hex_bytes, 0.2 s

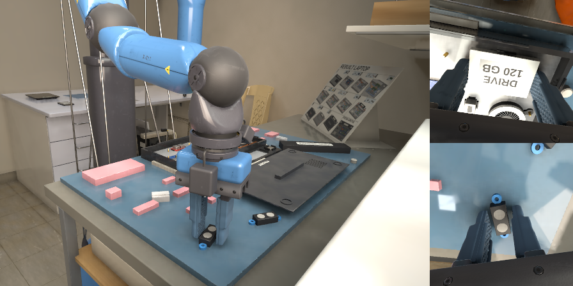R 7 251 372, 0 100 0, 93 0 -38, 28. L 25 242 868, 0 100 0, 64 0 76, 77. Base. Camera 277, 2 30 95, 100 -5 0

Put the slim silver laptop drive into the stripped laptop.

800800800800800800FFF80080080080080080005A800800800
